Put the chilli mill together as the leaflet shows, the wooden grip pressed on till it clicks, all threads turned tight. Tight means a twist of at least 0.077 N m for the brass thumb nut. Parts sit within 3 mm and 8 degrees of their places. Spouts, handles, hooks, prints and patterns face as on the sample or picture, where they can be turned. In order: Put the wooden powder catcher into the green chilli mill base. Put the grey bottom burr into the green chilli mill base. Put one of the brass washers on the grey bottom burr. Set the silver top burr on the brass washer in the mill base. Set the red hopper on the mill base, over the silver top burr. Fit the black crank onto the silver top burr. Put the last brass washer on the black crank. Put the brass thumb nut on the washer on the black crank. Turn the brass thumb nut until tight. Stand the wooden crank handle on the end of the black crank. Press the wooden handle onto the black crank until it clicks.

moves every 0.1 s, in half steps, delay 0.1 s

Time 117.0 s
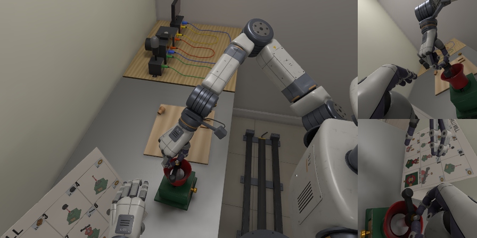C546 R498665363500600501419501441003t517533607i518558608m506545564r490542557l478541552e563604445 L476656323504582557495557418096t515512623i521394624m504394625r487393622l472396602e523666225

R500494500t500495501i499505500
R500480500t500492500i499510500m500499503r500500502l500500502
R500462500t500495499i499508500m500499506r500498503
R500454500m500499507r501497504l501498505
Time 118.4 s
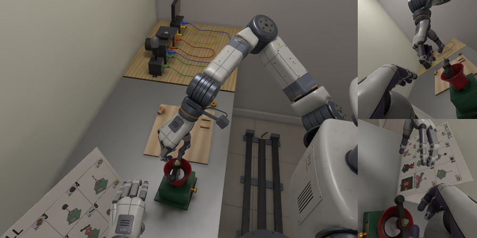C546 R498655363500600501419501441021t518522612i517574616m506543582r490539566l479540559e565601444 L476656323504582557495557418096t515512623i521394624m504394625r487393622l472396602e523666225

Rt500469507i506523505m501557536r500501501
Rt499481501i505510500m502547516
Rt498491499i503505499m501528502
hold
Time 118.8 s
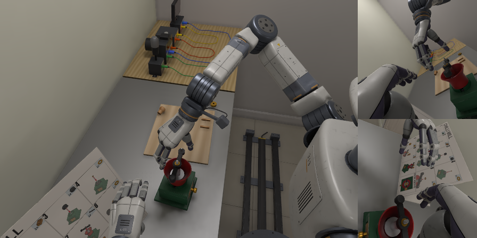C546 R498655363500600501419501441094t517490624i522602625m506596626r490540566l479540560e565601444 L476656323504582557495557418096t515512623i521394624m504394625r487393622l472396602e523666225

hold
Rm500501500
R504500513t500517501i500489501m500488500
R512498536500502498500i500488501
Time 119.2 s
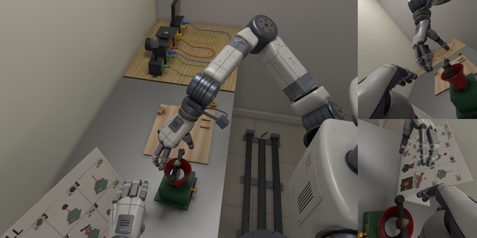C546 R498655364500600501419501441096t515492624i523602625m506603626r490540566l479540560e566601445 L476656323504582557495557418096t515512623i521394624m504394625r487393622l472396602e523666225

R523500565500506498500t500514501i500488500m500489500
R533506588500508500500t500513500i500489500m500488500e569522557
R539512599500508500500t500514500i500488500m500488500e582530563
R539516601500508500500i500488500m500488500e583538559
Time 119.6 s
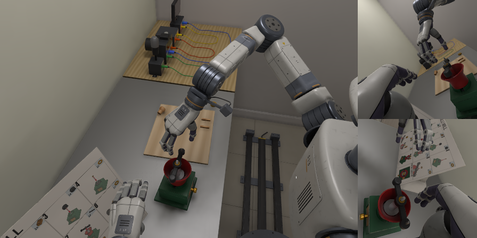C546 R503656377500600501417501444063t515510625i523588626m506588625r490540566l479540560e574604452 L476656323504582557495557418096t515512623i521394624m504394625r487393622l472396602e523666225

R539522599500510500500t500504500i500490500m500489500e584546553
R539528599500510500500t500502500i500495500m500495500e587548546
R541532599500508500500t500499500i500499500m500499500
R541534597500508500500t500505499i500498499m500498499r500500498l500500499
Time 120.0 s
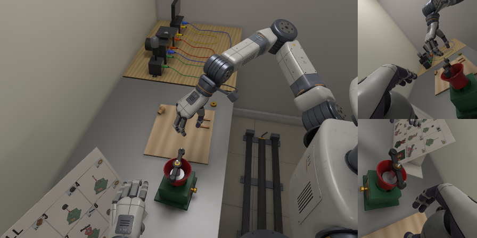C546 R512661400500600500413500451045t515517624i523577626m506577625r490540566l479540560e596616466 L476656323504582557495557418096t515512623i521394624m504394625r487393622l472396602e523666225

R540536595502508500500t500501500i500499500m500498500r500500499l500499500
R538538595502508500500t500503500i500498500m500497500l500500499
R538540595500508498500t500499500i501500500m501500500r500500501l500499500
R538542593500510498500t500499500
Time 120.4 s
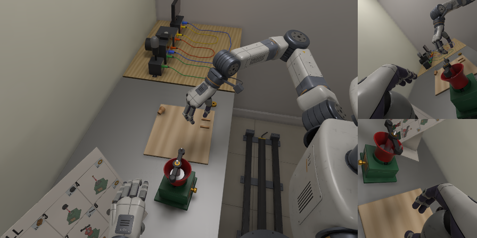C546 R520668417500600500411500455040t515520624i523575625m506575625r490540565l479539559e609626469 L476656323504582557495557418096t515512623i521394624m504394625r487393622l472396602e523666225

R538542591500510500500l500500501
R538544591500508500500
R538544593500508500500
R538544591502508500500i499500500
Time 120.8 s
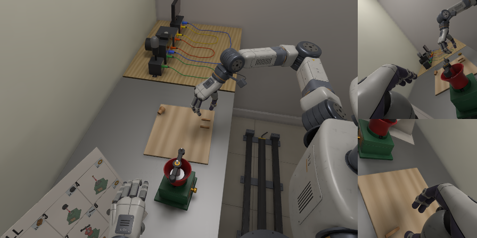C546 R529678439500600500408500461042t515519624i524575625m507576625r490540566l478539560e629640469 L476656323504582557495557418096t515512623i521394624m504394625r487393622l472396602e523666225

R538542593502510500500
R536542593500510500500e548538484
R536542593500508500500e540536485
R534542594500508500500e534530486
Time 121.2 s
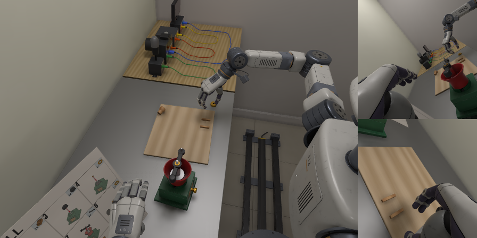C546 R536687458500600500405500468042t515518624i523575625m507576625r490540566l478539560e639647466 L476656323504582557495557418096t515512623i521394624m504394625r487393622l472396602e523666225

R531538586502508500500
R524528569502506500500
R516518546500504500500
R508508521
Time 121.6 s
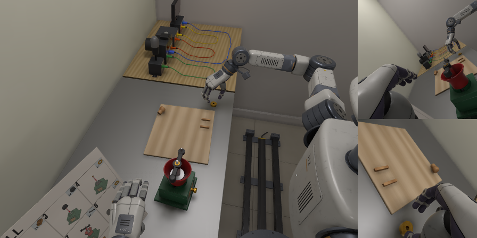C546 R542693473500600500404500472042t515518624i523575625m507576625r490540566l478539560e643650464 L476656323504582557495557418096t515512623i521394624m504394625r487393622l472396602e523666225

hold
hold
hold
R500514498
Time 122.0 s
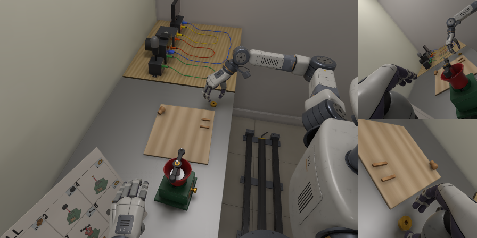C546 R542694473500600500404500472042t515518624i523575625m507576625r490540566l478539560e644650464 L476656323504582557495557418096t515512623i521394624m504394625r487393622l472396602e523666225

R500530498
R500534498
R500530500
R502526500
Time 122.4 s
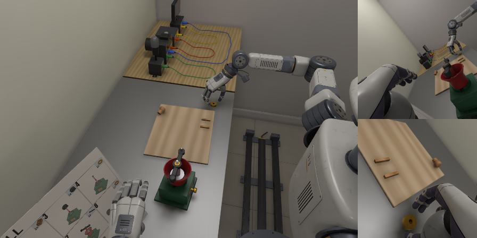C546 R542699473500600500404500472042t515518624i523575625m507576625r490540566l478539560e644650464 L476656323504582557495557418096t515512623i521394624m504394625r487393622l472396602e523666225

R500522500t500505500i500496500m499495500
R500514500
Ri500496500m500495500
Rt500504500i500496500m500496500
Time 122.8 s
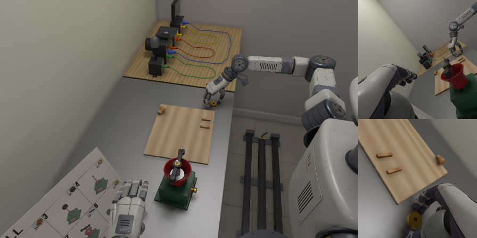C546 R542703473500600500404500472034t515522624i523572625m506571625r490540566l478539560e644650464 L476656323504582557495557418096t515512623i521394624m504394625r487393622l472396602e523666225

Ri500496500m500496500
Rt500503500i500496500m500496500
Rt500504500i500496500m500496500
R500498500i500496500m500496500
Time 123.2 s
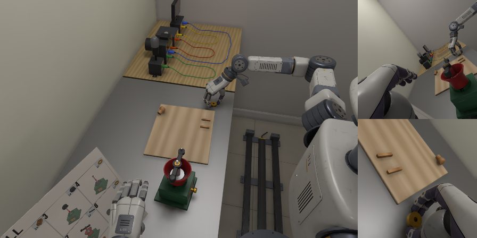C546 R542703473500600500404500472026t515526624i523567625m506567625r490540566l478539560e644650464 L476656323504582557495557418096t515512623i521394624m504394625r487393622l472396602e523666225

R500494500t500499500i500496500m500498500
R500484500t500505499i500499500m500498499l501500499
R500478500t501514497i500496499m500495498r500500497l501500497
R500484498t502522493i499493497m500492496
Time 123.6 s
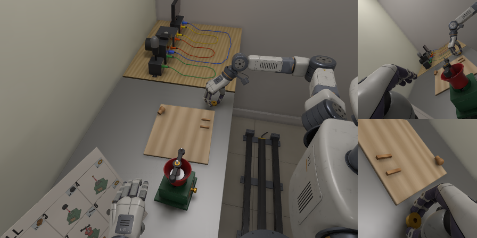C546 R542700473500600500404500472023t515527624i524566625m506565625r490540565l479539559e644650464 L476656323504582557495557418096t515512623i521394624m504394625r487393622l472396602e523666225

Rt502521493i499491497m500491496r500500497l501500497
R500498500t501521493i498489496m499489496r500500497l501500497
Rt501519494i498488497r500500497
Rr500500497l500500498
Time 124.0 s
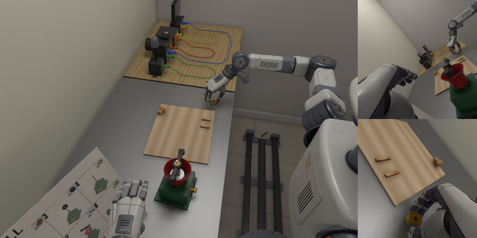C546 R542699473500600500404500472021t516529624i524566625m506564625r490540562l479539555e644650464 L476656323504582557495557418096t515512623i521394624m504394625r487393622l472396602e523666225

R497494492r500500497l500500498
R492482477500498500500e498506500
R484468454502496500500r500501498l500501498
R476456429502494500500
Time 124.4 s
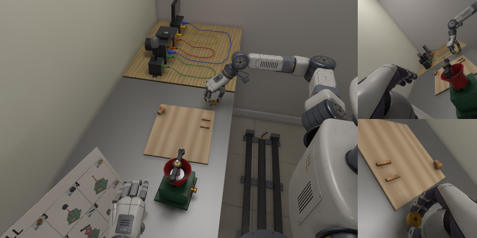C546 R541697470500600500404500471021t516529624i523565625m505564625r491540559l479539553e644650464 L476656323504582557495557418096t515512623i521394624m504394625r487393622l472396602e523666225

R471450410500492500500
R467446402500490500500t501520494r499501499l500501499
R465446402500490500500
R466446404500490502500
